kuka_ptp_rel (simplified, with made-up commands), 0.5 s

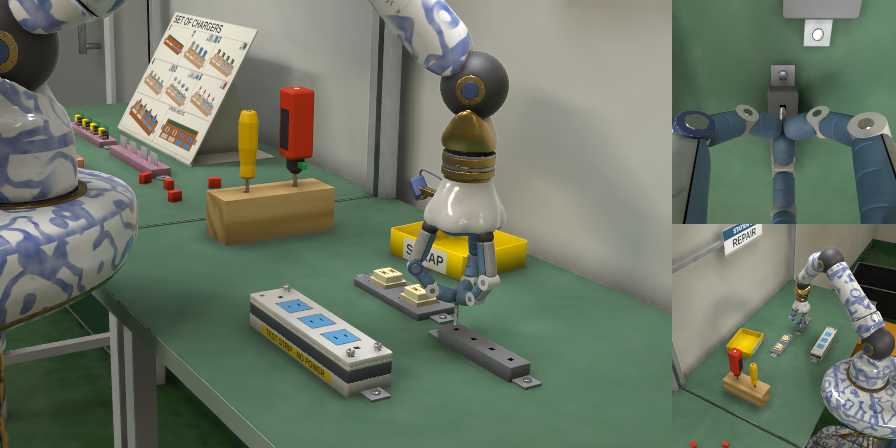R joints 51 50 -13 89 15 43 -16, 318 -450 53, 0 1 -100, 58 -82 -1, 3, tips 0 -11 133, 7 5 133, -8 4 133. Torso joints 589. Base. Camera -674 -937 467, 80 53 -28, 56 -83 3

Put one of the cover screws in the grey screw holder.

PTP_REL {A1 0.12, A2 0.42, A3 0.09, A4 -0.18, A5 0.08, A6 -0.25, A7 -0.09}
GRIP(0.5)
